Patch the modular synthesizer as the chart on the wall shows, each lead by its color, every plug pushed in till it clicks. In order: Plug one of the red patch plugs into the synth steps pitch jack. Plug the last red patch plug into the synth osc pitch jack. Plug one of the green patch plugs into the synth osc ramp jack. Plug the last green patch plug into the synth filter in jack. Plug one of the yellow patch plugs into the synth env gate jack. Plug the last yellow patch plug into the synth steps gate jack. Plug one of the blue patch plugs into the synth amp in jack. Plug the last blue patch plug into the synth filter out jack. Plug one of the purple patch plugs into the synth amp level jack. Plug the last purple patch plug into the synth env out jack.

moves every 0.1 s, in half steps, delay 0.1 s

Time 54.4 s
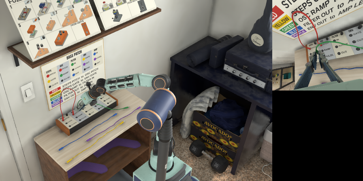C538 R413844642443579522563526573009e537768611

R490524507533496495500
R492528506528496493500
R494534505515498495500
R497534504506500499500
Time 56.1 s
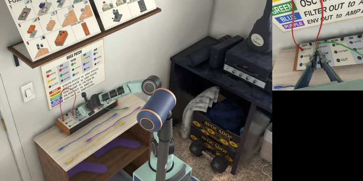C538 R409858644446573541560500580009e524766602

R503516501
R503518501498500496500
R503518501
R504520503496502495500
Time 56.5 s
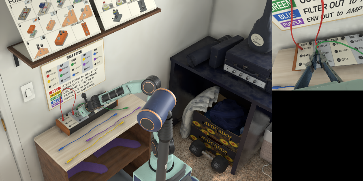C538 R409860644446574541560499580009e523766603

R504522503
R504524503
R504520503
hold
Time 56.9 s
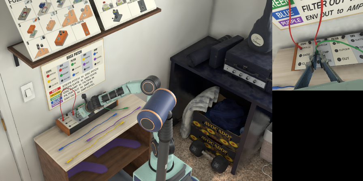C538 R410861644446574540560500580009e523766603

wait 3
R503508501499500498500
R500502500502500499510
R500500500502500499508
hold
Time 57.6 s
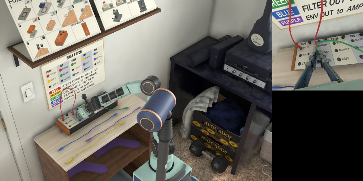C538 R410861644446574541560499580016e523766603

hold
R502498499
R512486492
R523468483
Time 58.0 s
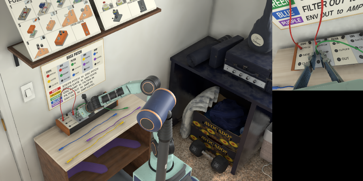C538 R410861644446574541560499580017e523766602

R535450472502498499500e544474452
R544440468504496494500
R545446474510492484500
R535458481516486477503
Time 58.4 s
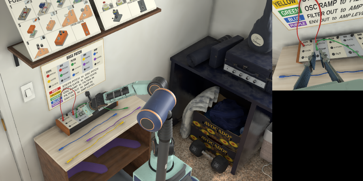C538 R418850638448574542558495581017e531761592

R528468489518482473500
R527474496517480472500
R526480503517482470500
R526484508515482471500e503502510
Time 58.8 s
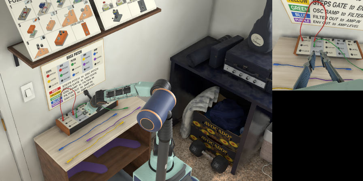C538 R425843636457577546544474586020e535758583

R526486512515482471500
R527490520515482471500
R528494522512480470500
R532498529509480469500
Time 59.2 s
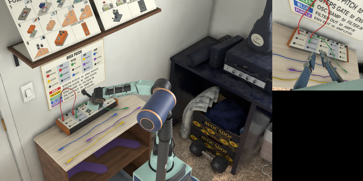C538 R430840639467580550524456587020e535759585

R535498532509482469500
R535500532509482469500
R538500533509482469500
R539502535508482470500e501508530
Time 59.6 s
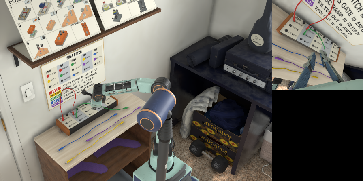C538 R439840647481583552498446584020e535760592

R542502537507484468500
R544504541504486467500
R547506542503486465500
R550510545503488465500
